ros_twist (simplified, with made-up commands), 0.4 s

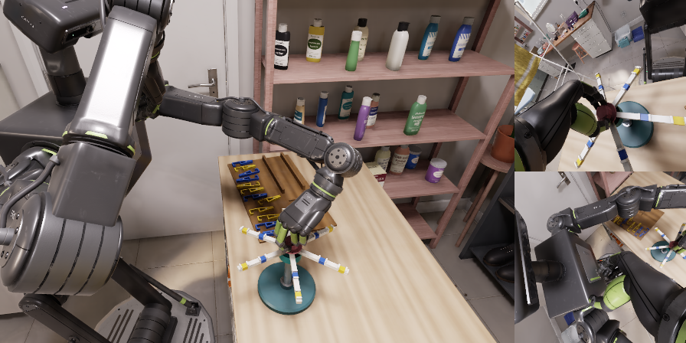R 171 -93 528, -82 1 -57, 42 68 -60, 49, tips 15 15 124, 21 79 125, 4 79 125, -12 80 122, -27 82 110. L 511 -72 186, -1 -1 -100, 74 67 -1, 25, tips 16 -24 124, 24 -65 125, 6 -64 125, -10 -43 56, -22 -42 51. Base. Camera 487 -596 759, -9 80 -59, 99 13 2

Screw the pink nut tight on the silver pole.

right_twist: {linear: {x: 0.001, y: 0.001, z: 0.000}, angular: {x: 0.00, y: 0.00, z: 0.00}}
right_gripper: {position: 0.050}
right_thumb: {thumb_x: 0.000, thumb_y: 0.000, thumb_z: 0.000}
right_index: {index_x: 0.000, index_y: 0.000, index_z: 0.000}
right_middle: {middle_x: 0.000, middle_y: 0.000, middle_z: 0.000}
right_ring: {ring_x: 0.000, ring_y: 0.000, ring_z: 0.000}
right_little: {little_x: 0.000, little_y: 0.000, little_z: 0.000}
left_twist: {linear: {x: 0.000, y: 0.000, z: 0.000}, angular: {x: 0.00, y: 0.00, z: 0.00}}
left_gripper: {position: 0.031}
left_thumb: {thumb_x: 0.001, thumb_y: 0.049, thumb_z: 0.011}
left_index: {index_x: 0.003, index_y: -0.026, index_z: 0.004}
left_middle: {middle_x: 0.000, middle_y: -0.031, middle_z: 0.010}
left_ring: {ring_x: 0.000, ring_y: 0.000, ring_z: 0.000}
left_little: {little_x: 0.000, little_y: 0.000, little_z: 0.000}
cmd_vel: {linear: {x: 0.000, y: 0.000}, angular: {z: 0.000}}
